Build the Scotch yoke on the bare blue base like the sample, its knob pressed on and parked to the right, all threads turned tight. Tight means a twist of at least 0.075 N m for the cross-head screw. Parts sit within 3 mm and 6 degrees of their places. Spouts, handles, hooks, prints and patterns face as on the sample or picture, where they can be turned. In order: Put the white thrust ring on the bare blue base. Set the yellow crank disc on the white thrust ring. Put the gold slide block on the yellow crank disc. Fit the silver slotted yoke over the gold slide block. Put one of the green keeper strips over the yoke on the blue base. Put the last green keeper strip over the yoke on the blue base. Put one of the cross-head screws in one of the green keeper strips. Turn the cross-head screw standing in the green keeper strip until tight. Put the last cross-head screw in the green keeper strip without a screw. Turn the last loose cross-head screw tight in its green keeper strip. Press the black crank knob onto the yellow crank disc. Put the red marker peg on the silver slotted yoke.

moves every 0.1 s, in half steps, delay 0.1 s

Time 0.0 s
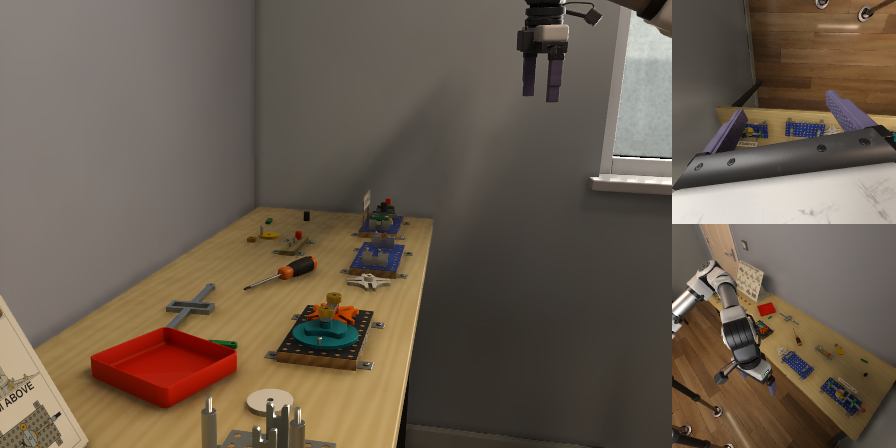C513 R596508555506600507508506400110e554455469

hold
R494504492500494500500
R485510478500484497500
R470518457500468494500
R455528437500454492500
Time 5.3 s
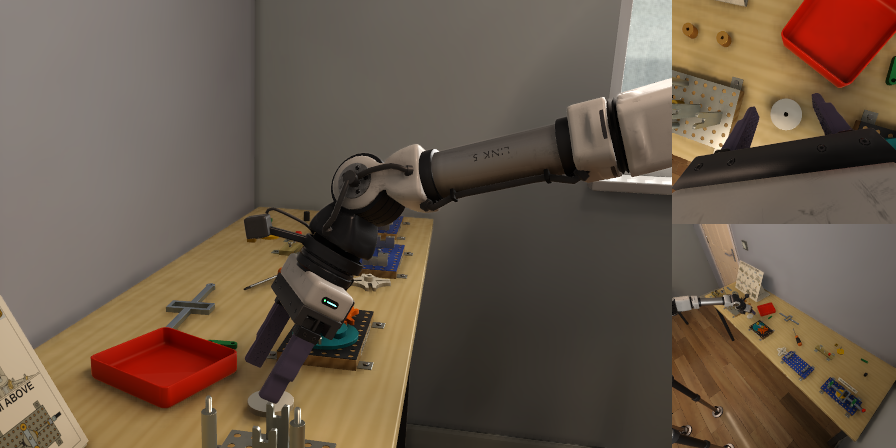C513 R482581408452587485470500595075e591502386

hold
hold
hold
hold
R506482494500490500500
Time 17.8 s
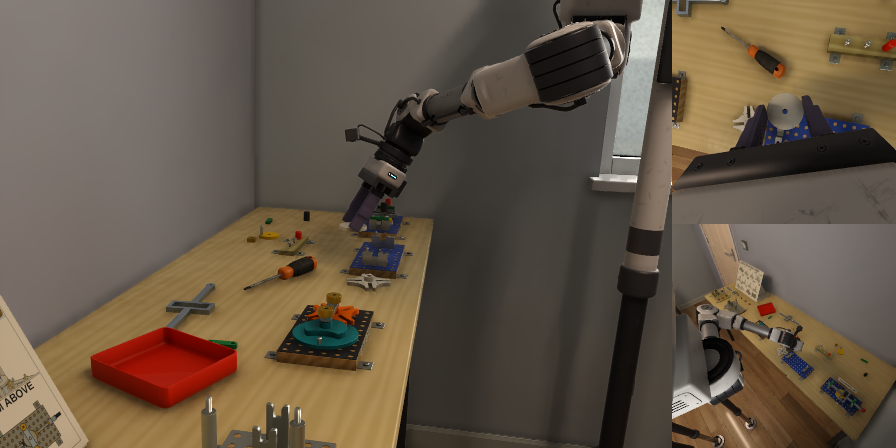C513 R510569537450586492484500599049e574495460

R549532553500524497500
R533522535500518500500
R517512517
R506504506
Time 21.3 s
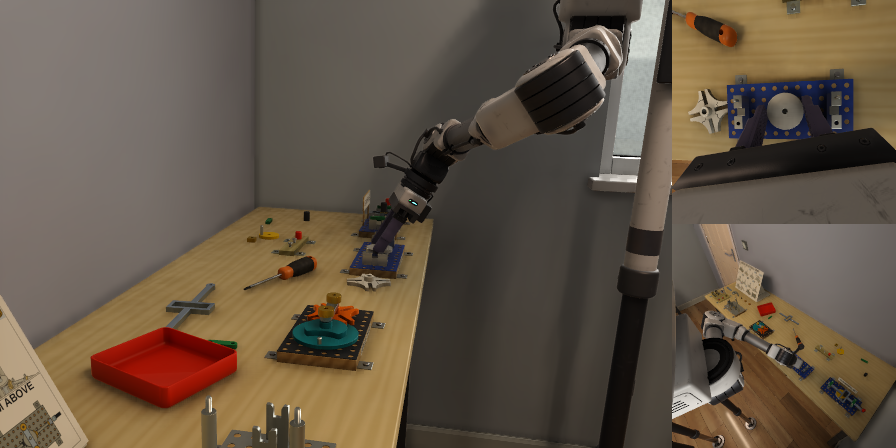C513 R521581547450586500501500600049e573504463

R500512500
R500512500
hold
hold
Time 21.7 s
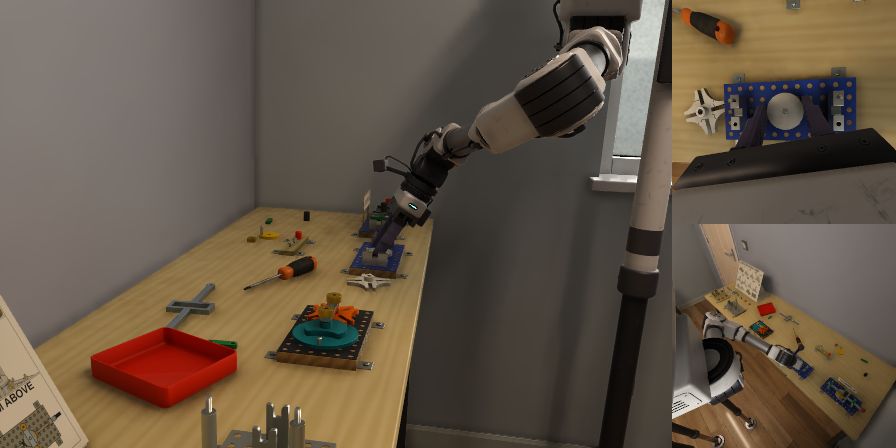C513 R521583547450586500500500600049e573505463

hold
R500500500500500500518
hold
hold
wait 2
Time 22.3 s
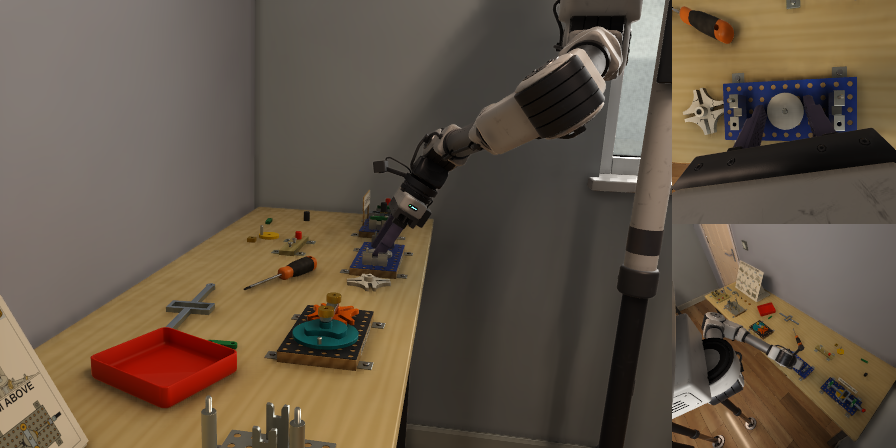C513 R521583547450586500500500600053e573505463

hold
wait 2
R496486501
R489468506
R475448517500498500500e469474512
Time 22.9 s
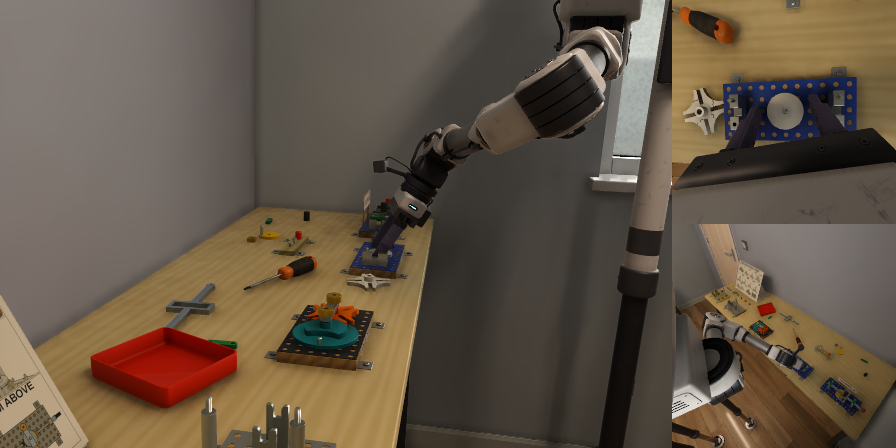C513 R521583547450586500500500600067e573505463

R459438530
R440444545500496500500
R425458555500494500500
R418474562500494500500
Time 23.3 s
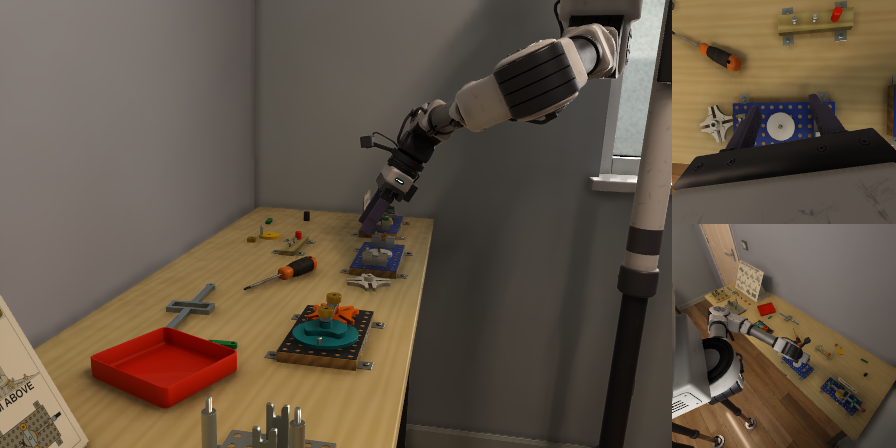C513 R513571553450586499499500600067e564500467

R415484562500494500500e423500565
R415490562500494500500
R413492564500494500500
R413496564500494500500
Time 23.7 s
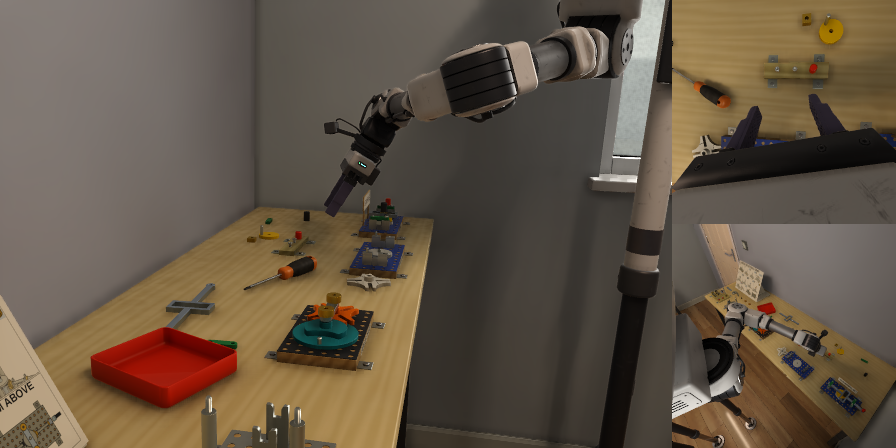C513 R498567564450587497495500600067e548501481

R415500562501494501500
R416508561501496501500
R418520559500496503500
R427536552500496503500
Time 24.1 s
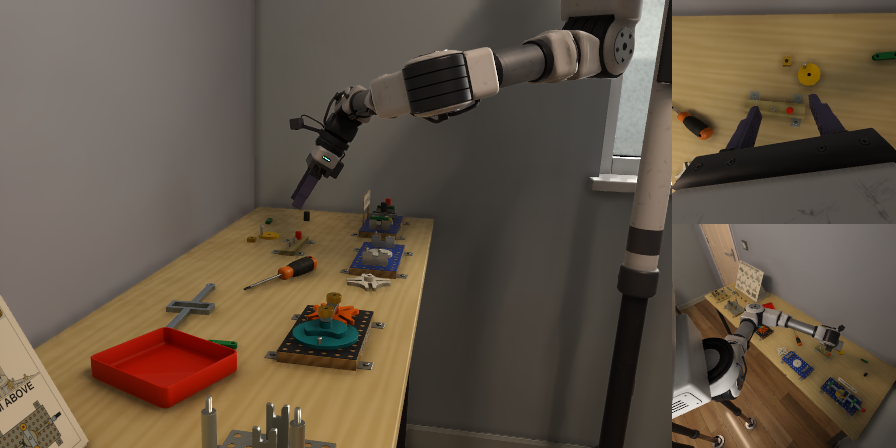C513 R478567579451587495490500600067e536503497

R440546542500496500500
R459542528
R475532517501498501500
R487518507
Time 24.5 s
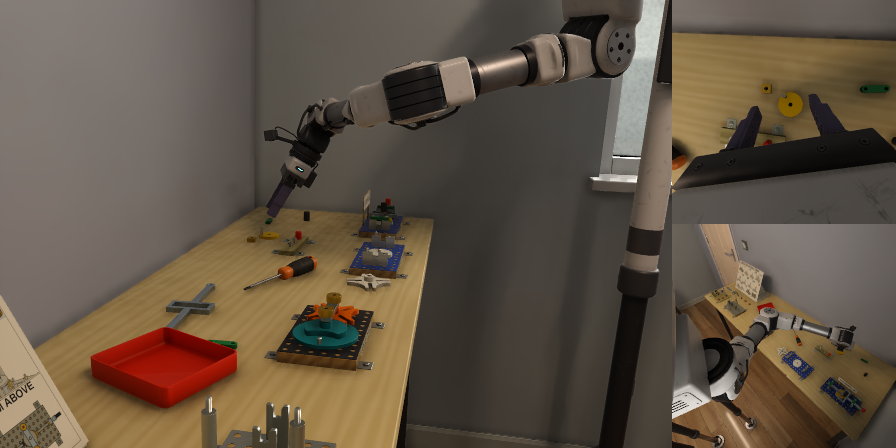C513 R465575589451587493487500599067e531507511

hold
hold
hold
hold
hold
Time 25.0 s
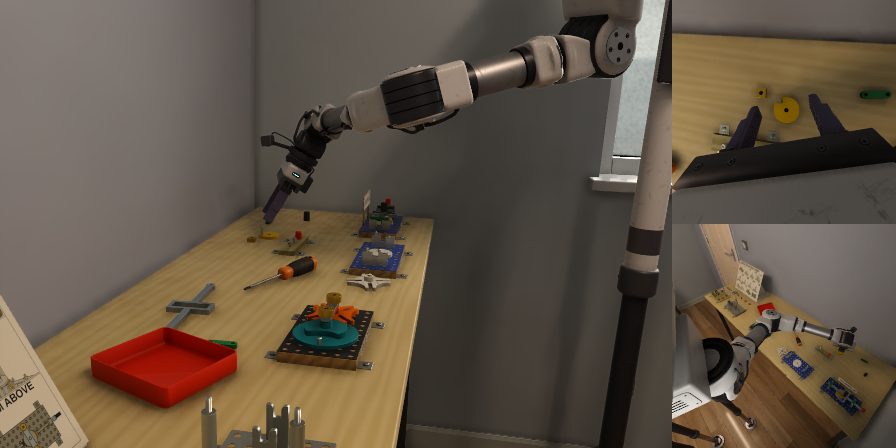C513 R463578590451587494487500599067e531508513

hold
R500516497
R500532497
R499538499
R500534500
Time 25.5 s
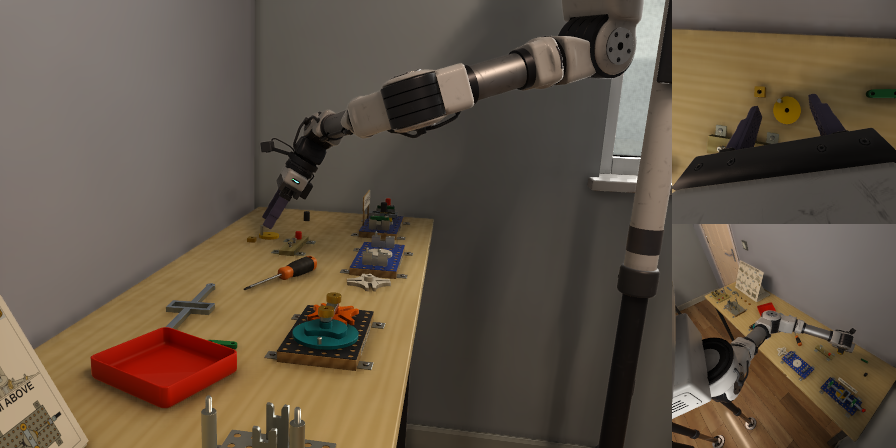C513 R463582589451587494487500599067e531510513

R500528500
R500524500
R500516500
hold
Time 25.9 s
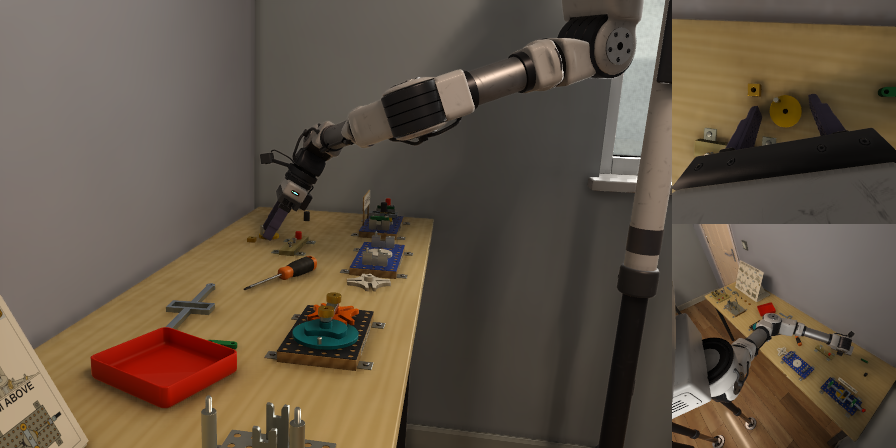C513 R463587589451587494487499599067e532513514

hold
R500502500499500499460
R500502500499500499460
R500502500499500501460
hold
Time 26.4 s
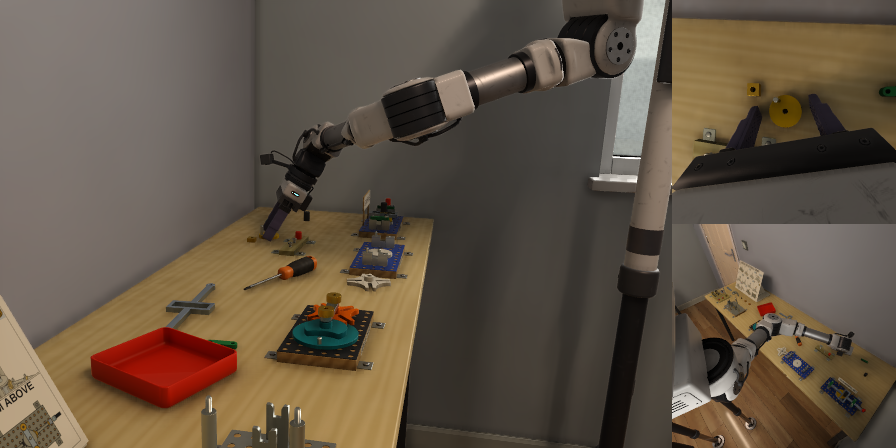C513 R463587589451587494487500599067e532513514

R500502497499500499460
R500502497499500499460
R500502500499500499490
R500502500499500499490
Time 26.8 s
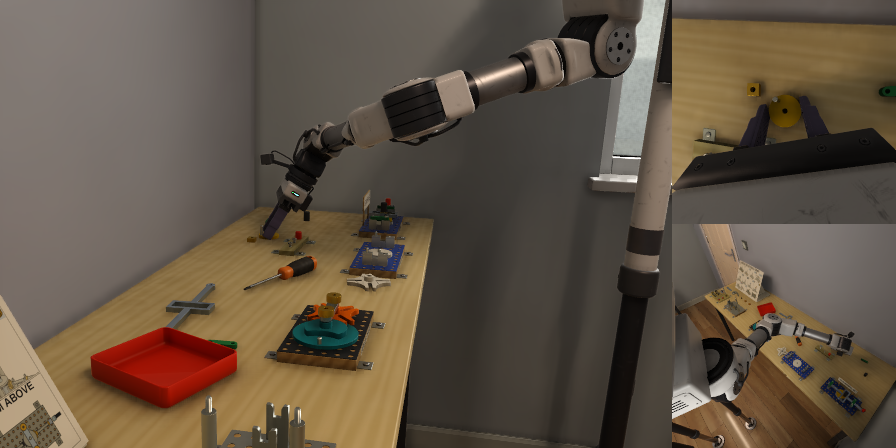C513 R463587589450586494487500599043e532513514

R500502500500500500490
hold
hold
hold
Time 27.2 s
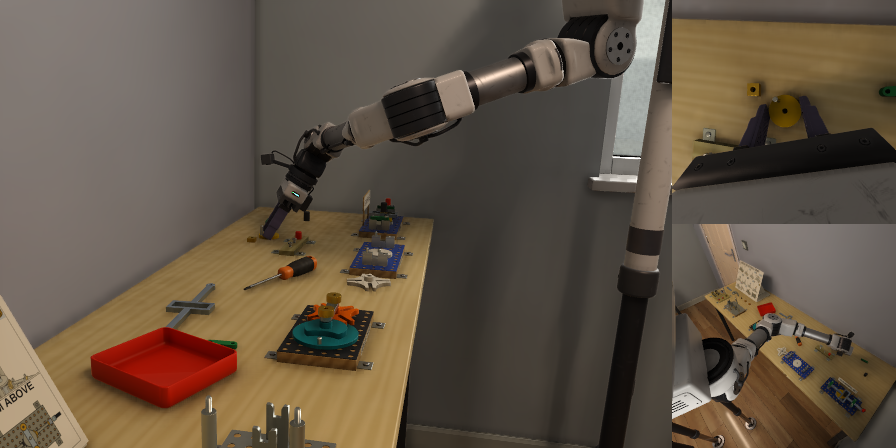C513 R463587589450586494487499599043e532513514

hold
R503488497499502499500
R508472494
R527454481500508500500
R548448465500514500500
R561446454500518500500
